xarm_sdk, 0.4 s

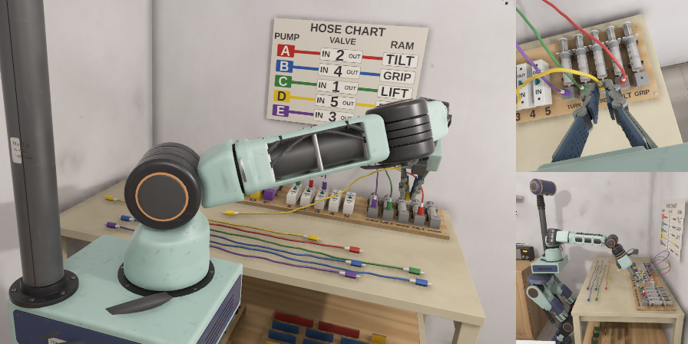R 665 -396 911, 53 0 -85, 4 -100 2, 13. Camera -521 -281 1295, 92 24 -31, 28 -96 7
arm.set_servo_cartesian([664.8, -395.8, 910.8, 178.4, -32.2, 3.2])
arm.set_gripper_position(78)

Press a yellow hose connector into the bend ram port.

arm.set_servo_cartesian([673.9, -395.7, 889.6, 181.0, -35.1, -0.7])
arm.set_gripper_position(0)
